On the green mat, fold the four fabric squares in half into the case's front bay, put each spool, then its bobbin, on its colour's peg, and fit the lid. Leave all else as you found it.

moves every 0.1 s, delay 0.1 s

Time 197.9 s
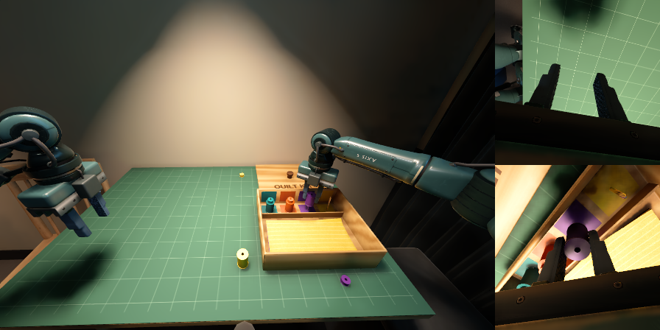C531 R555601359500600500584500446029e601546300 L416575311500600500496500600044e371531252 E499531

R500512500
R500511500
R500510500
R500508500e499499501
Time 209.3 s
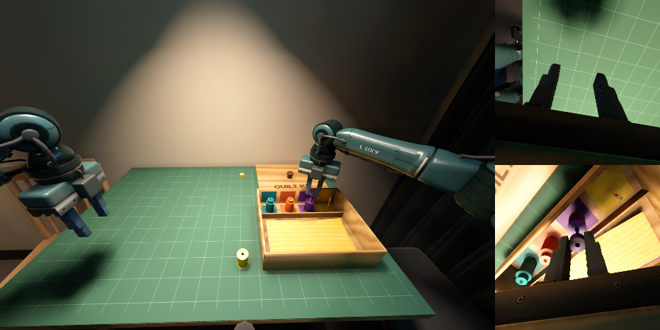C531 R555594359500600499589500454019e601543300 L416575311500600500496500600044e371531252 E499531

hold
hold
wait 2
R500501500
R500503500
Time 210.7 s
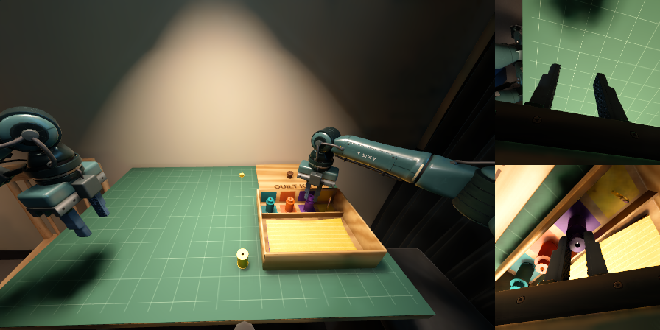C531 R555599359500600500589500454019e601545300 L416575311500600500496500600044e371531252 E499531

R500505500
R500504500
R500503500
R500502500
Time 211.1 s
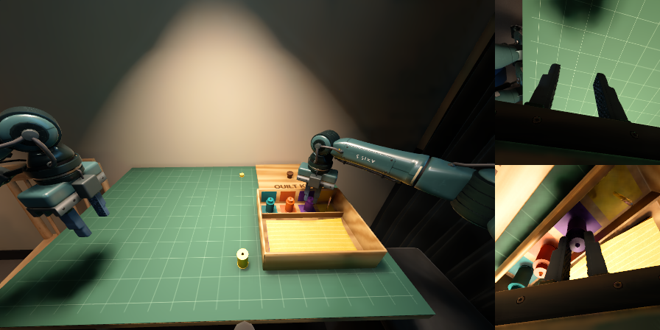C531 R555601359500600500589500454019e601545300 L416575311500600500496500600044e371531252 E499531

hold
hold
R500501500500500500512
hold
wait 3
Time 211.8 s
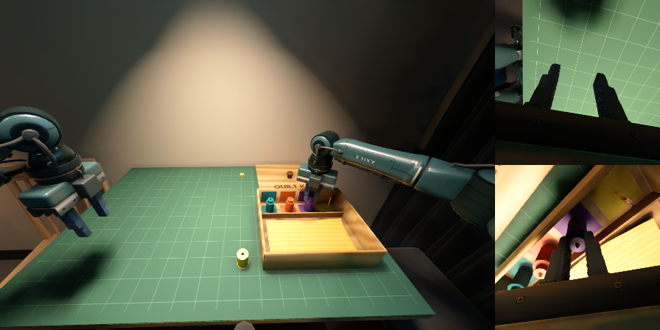C531 R555601359500600500589500454026e601546300 L416575311500600500496500600044e371531252 E499531

hold
R500499500
R500496500
R500491500
R500486500
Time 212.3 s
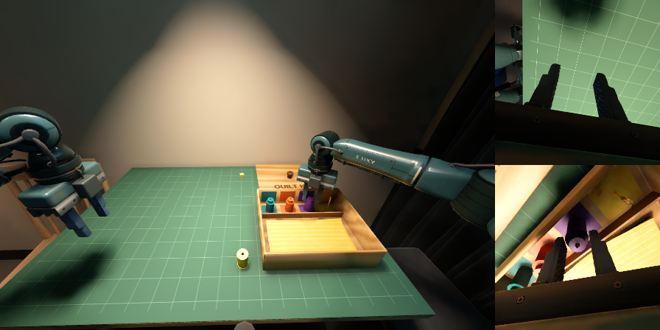C531 R555600359500600500589500454031e601545300 L416575311500600500496500600044e371531252 E499531

R500483500
R499481500
R496482497
R491484493500501500500
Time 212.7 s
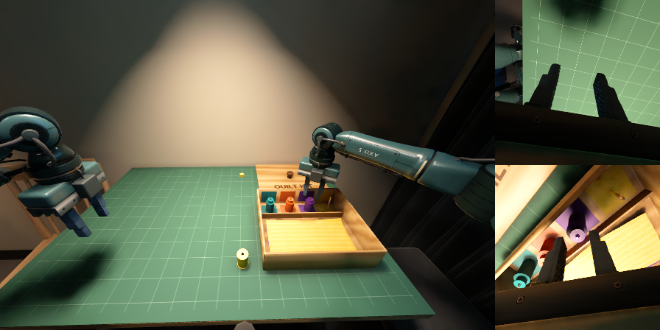C531 R555594359500600500589500454031e601543300 L416575311500600500496500600044e371531252 E499531

R486489489500501500513
R482494485
R477497482500501500500
R472499479
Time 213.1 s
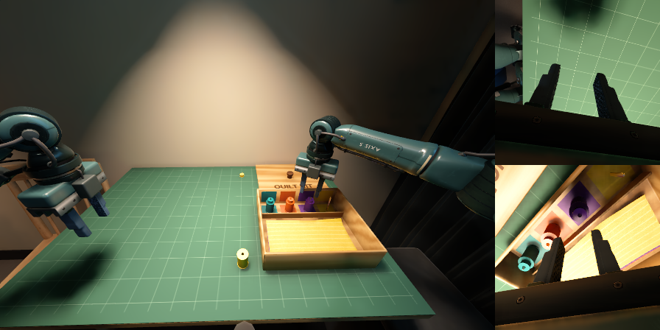C531 R548589353500600500588500453044e601541300 L416575311500600500496500600044e371531252 E499531

R468500475500501500500
R466500473500501500500
R465500472500502500500
R464500471
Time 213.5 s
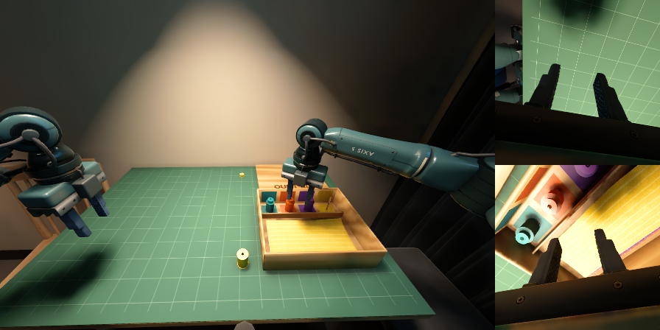C531 R536589343500600500587500451044e598540302 L416575311500600500496500600044e371531252 E499531

R463500470499502501500
R462500469e482496509
R462500469500502500500
R464499471
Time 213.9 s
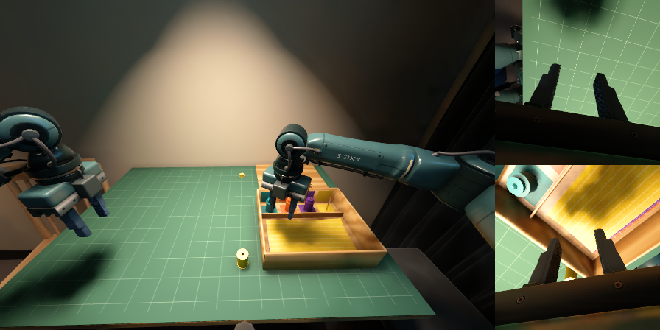C531 R522589332500600500586500449044e592540305 L416575311500600500496500600044e371531252 E499531

R466499472500501500500
R468500474499501501500
R471500476499501501500
R474500479
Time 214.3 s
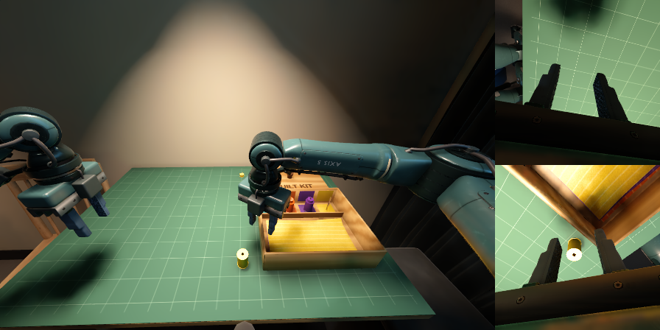C531 R508589320501600500585500448044e583539308 L416575311500600500496500600044e371531252 E499531

R478501483500501500500
R484504487
R489509491
R494513495
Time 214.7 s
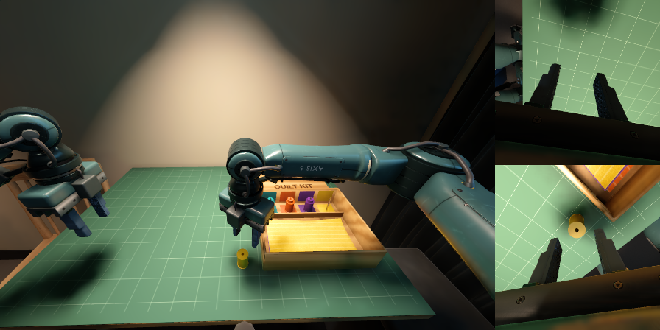C531 R499590312501600500584499446044e574539311 L416575311500600500496500600044e371531252 E499531

R498515498
R500516500
R500514500
R500511500
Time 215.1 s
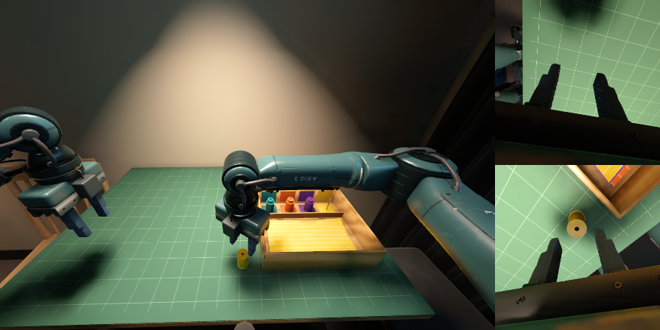C531 R498597311501600500584499446044e573543311 L416575311500600500496500600044e371531252 E499531

R500506500
hold
hold
R500502500
R500504500
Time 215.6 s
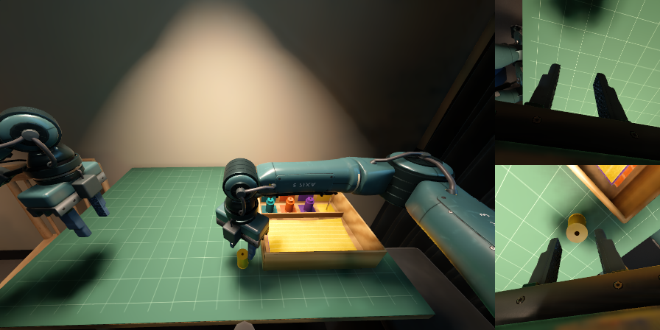C531 R498599311500600500584500446044e573543311 L416575311500600500496500600044e371531252 E499531

R500506500
R500508500
R500510501
R500511501
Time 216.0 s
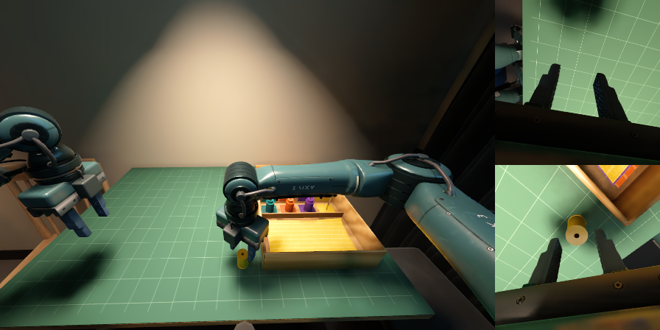C531 R498601311500600500584499446044e573545311 L416575311500600500496500600044e371531252 E499531

R500511500
R500511500
R500510500
R500509500
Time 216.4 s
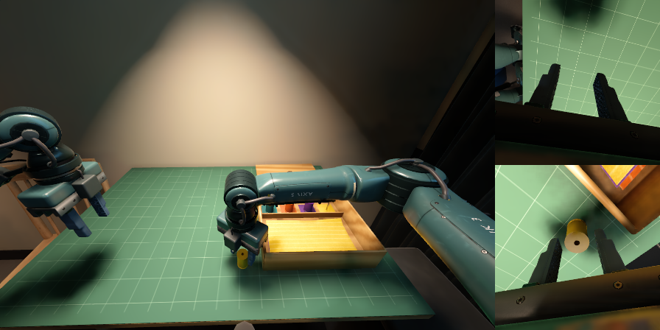C531 R498606311500600500584499446044e573548311 L416575311500600500496500600044e371531252 E499531

R500507500
R500505500
hold
hold
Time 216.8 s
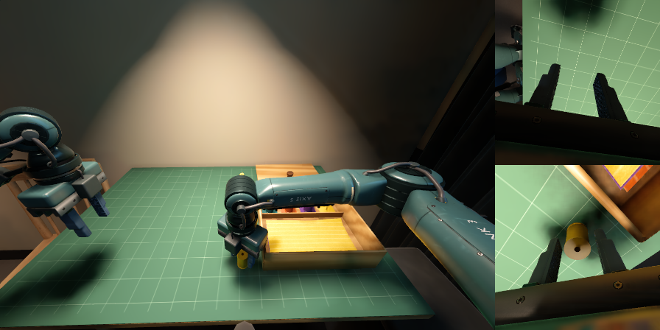C531 R498609311500600500584500446044e573549311 L416575311500600500496500600044e371531252 E499531

R500500500500500500496
hold
hold
R500500500500500500496
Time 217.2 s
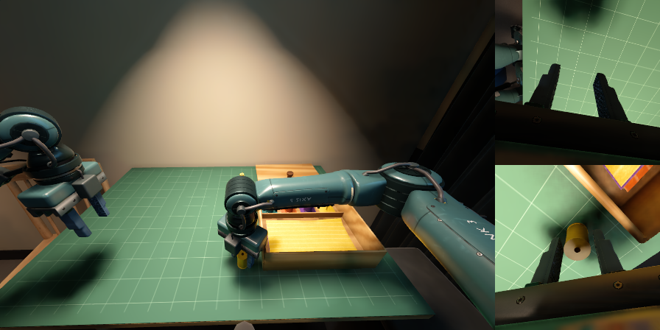C531 R498609311500600500584500446040e573549311 L416575311500600500496500600044e371531252 E499531

hold
R500500500500500500496
hold
R500500500500500500496
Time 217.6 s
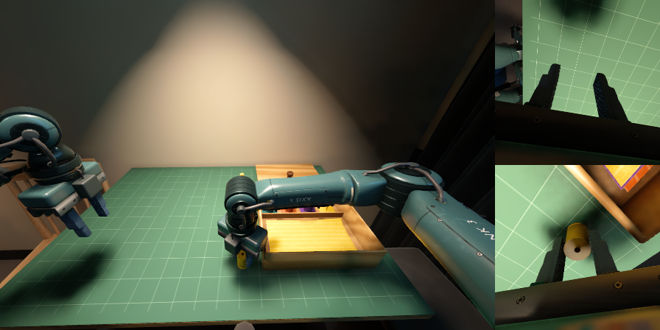C531 R498609311500600500584500446032e573549311 L416575311500600500496500600044e371531252 E499531

hold
R500500500500500500496
hold
R500500500500500500496
R500500500500500500505
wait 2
R500497500
R500495500
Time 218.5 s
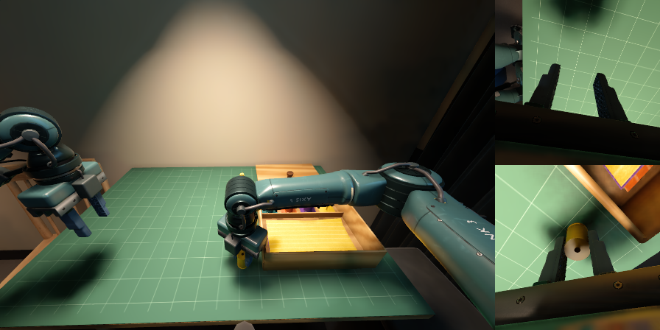C531 R498609311500600500584500446028e573549311 L416575311500600500496500600044e371531252 E499531

R500490500
R500487500
R500482500
R500480501
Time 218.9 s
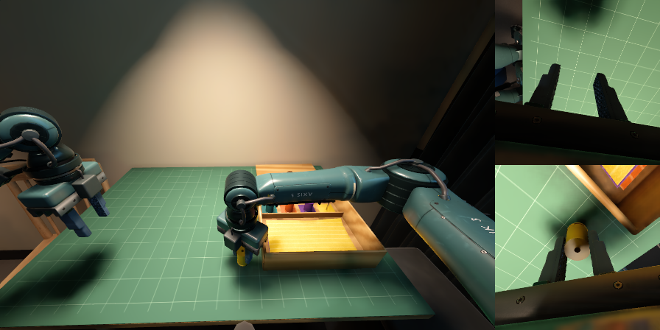C531 R498603311500600500584500446028e573546311 L416575311500600500496500600044e371531252 E499531

R500478500
R500477500
R500477500
R500478501
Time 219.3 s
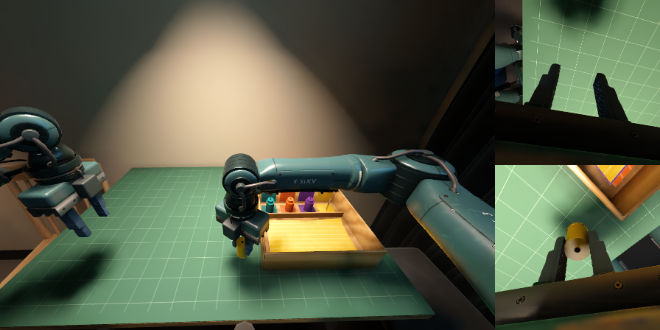C531 R498594311500600500584500446028e573541311 L416575311500600500496500600044e371531252 E499531

R501479501
R504481502
R509484506
R513489509500501500500
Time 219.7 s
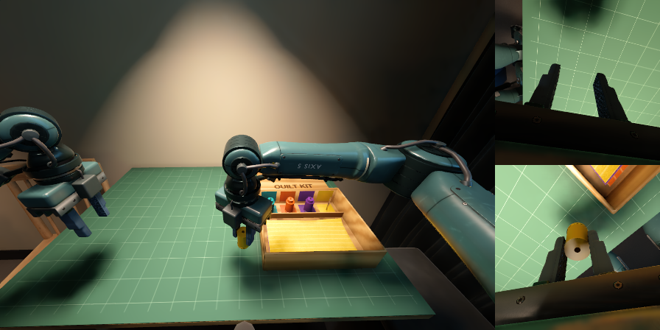C531 R500586312500600500584500446028e575537310 L416575311500600500496500600044e371531252 E499531

R518493512
R523497514
R528499517
R531500519500501500500
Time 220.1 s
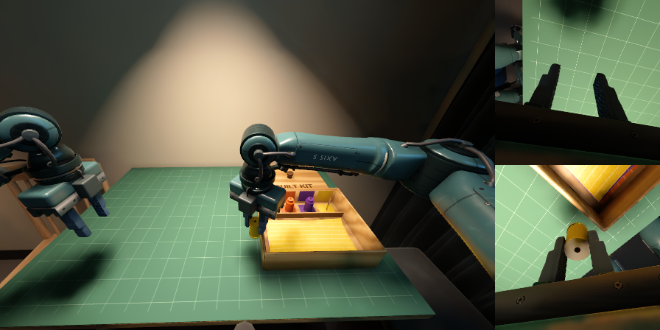C531 R508584318500600500584500446028e583537308 L416575311500600500496500600044e371531252 E499531

R534500521
R536501523500501499500
R538501524
R540500525
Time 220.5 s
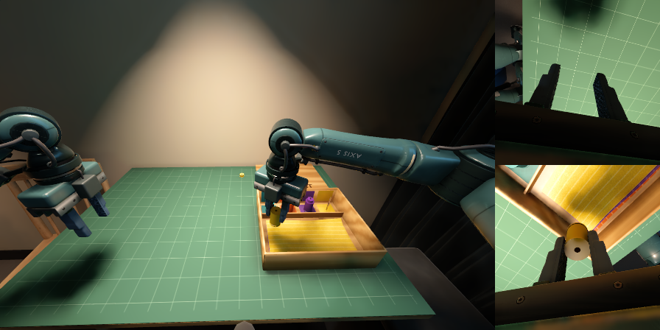C531 R523584327500600500583500445028e594538304 L416575311500600500496500600044e371531252 E499531

R541500525500501500500
R542500526
R542501526
R541500526501501499500e517498488
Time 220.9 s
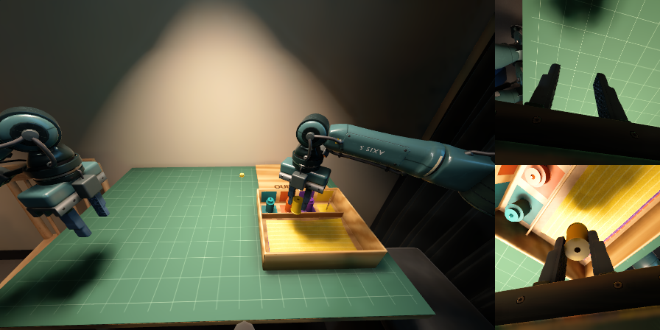C531 R540584338500600499583500444028e603539299 L416575311500600500496500600044e371531252 E499531

R540500525
R539500524500501499500
R537501523500501500500
R535500522500501500500
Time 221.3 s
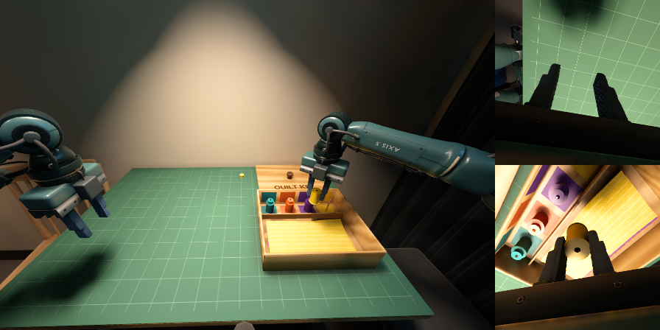C531 R554585348500600499582499443028e607539296 L416576311500600500496500600044e371531252 E499531

R531500520
R528500517
R524502514
R520503512
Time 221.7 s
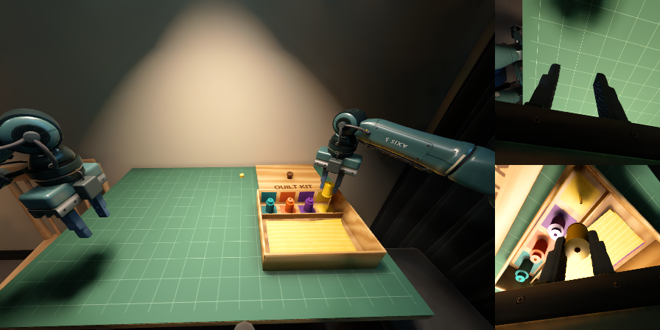C531 R566585356500600500582500442028e608540295 L416576311500600500496500600044e371531252 E499531

R515506510500501500500
R510508507
R505509503
R501509501
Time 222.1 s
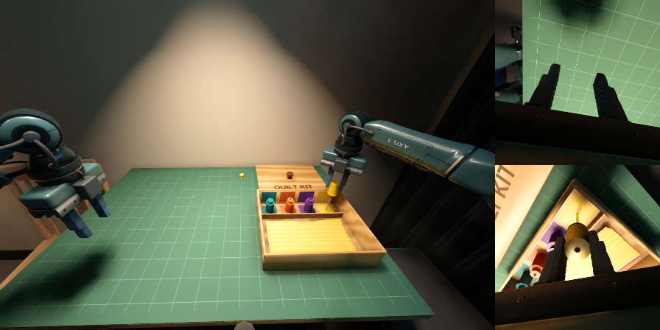C531 R572588360500600499581500442028e609541294 L416576311500600500496500600044e371531252 E499531

R500507500
R500505500
R500502500
hold
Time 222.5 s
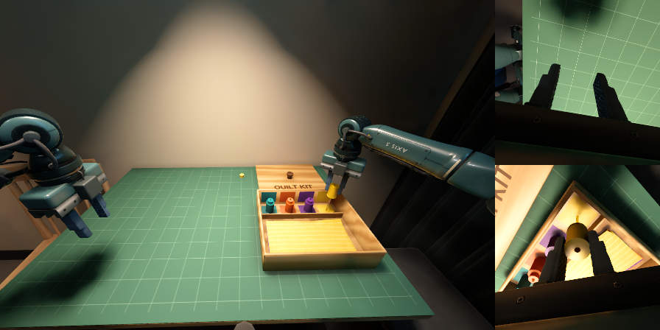C531 R572590360500600500581500442028e609542294 L416576311500600500496500600044e371531252 E499531

hold
R500501500
hold
R500503500
R500504500
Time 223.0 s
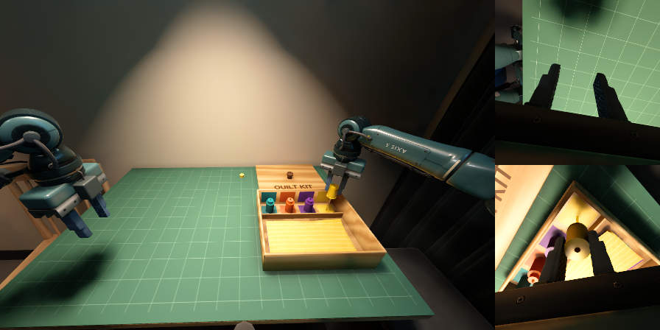C531 R572591360500600500581500442028e609542294 L416576311500600500496500600044e371531252 E499531

R500505500
R500505500
R500506500
R500506500
